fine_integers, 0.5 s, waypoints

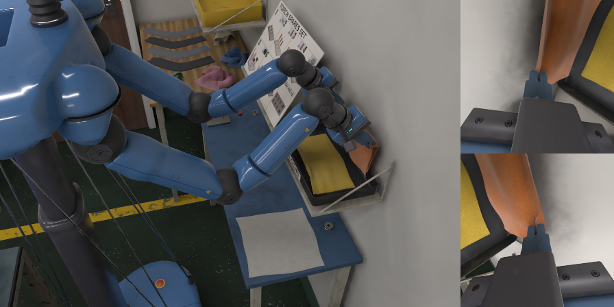R 750 -224 452, 71 -5 -70, 70 -4 71, 2. L 762 -27 450, 71 -4 -70, -70 5 -71, 3. Base. Camera 182 -937 1196, 18 71 -68, 96 -28 -4
75013,-22421,45150,17990,16878,7039,244,76247,-2727,44994,-17022,18244,-7545,251,0,0,0

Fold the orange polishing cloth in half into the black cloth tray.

74997,-22412,45054,18001,16889,7030,250,76279,-2493,44887,-17037,18229,-7497,153,0,2,-1
